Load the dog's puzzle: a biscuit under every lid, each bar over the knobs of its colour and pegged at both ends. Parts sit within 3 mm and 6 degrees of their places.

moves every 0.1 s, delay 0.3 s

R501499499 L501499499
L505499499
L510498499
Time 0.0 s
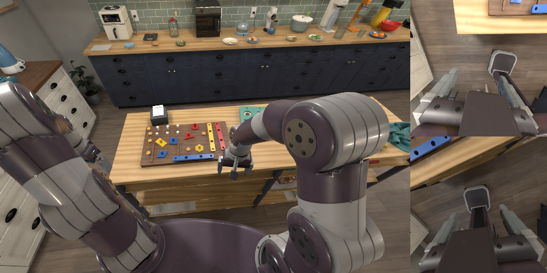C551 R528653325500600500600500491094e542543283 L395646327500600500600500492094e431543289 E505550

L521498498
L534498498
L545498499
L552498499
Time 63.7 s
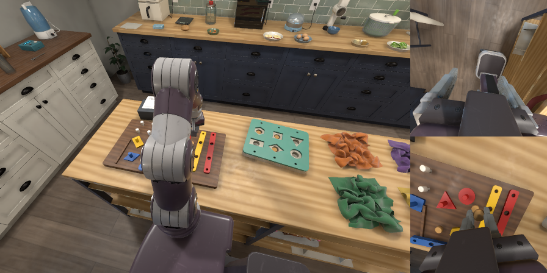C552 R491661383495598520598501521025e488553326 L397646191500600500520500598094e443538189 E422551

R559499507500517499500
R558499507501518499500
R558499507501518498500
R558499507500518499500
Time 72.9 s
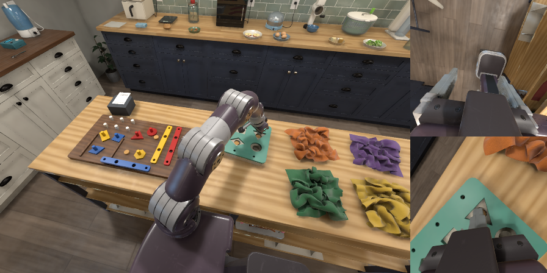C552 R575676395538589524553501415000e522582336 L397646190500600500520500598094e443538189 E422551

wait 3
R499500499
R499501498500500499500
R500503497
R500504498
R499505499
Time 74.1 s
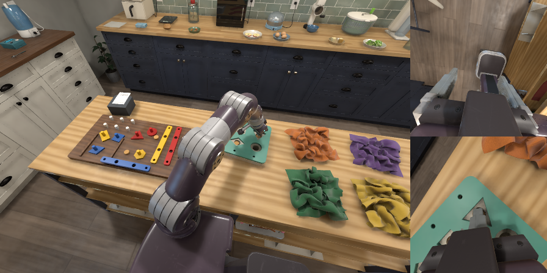C552 R575679394539589524553500415000e522584337 L397646190500600500520500598094e443538189 E422551

R499504499
R499504499
R499504499
R499504499
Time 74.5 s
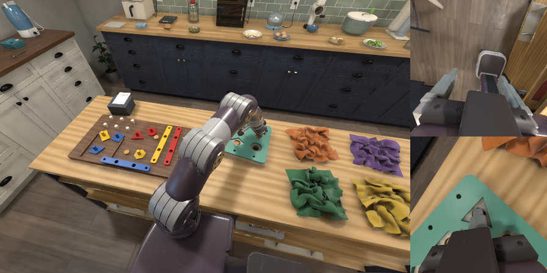C552 R576682394539589524552500415000e523585337 L397646190500600500520500598094e443538189 E422551

R499499499
hold
hold
hold
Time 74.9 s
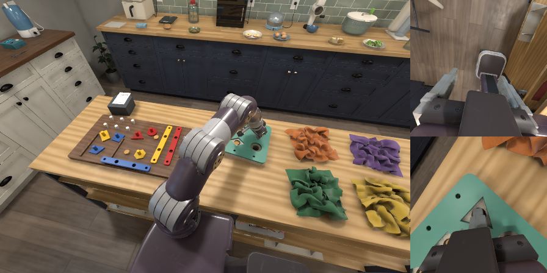C552 R576682394539589524552500415000e523586338 L397646191500600500520500598094e443538189 E422551

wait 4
R499500499
R500500500
hold
R500500501
R500499501
R500493501
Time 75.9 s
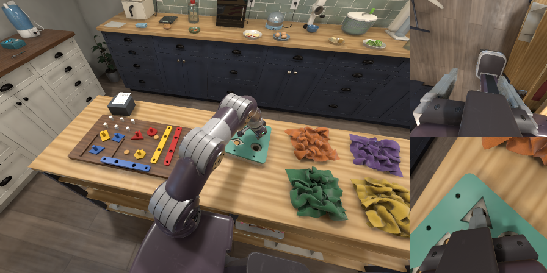C552 R576682394539589524552500415000e523586338 L397646191500600500520500598094e443538189 E422551

R500487500
R500484500500500500500
R499486499
R499490499
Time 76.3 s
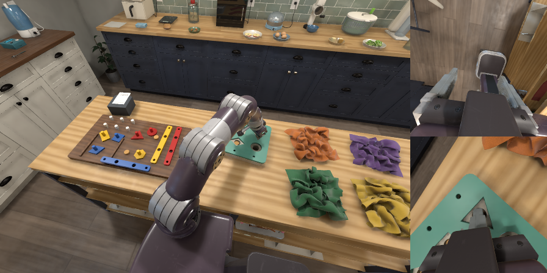C552 R576681395539589524552500415000e522585337 L397645191500600500520500598094e443538189 E422551

hold
hold
hold
R499493500500500500540
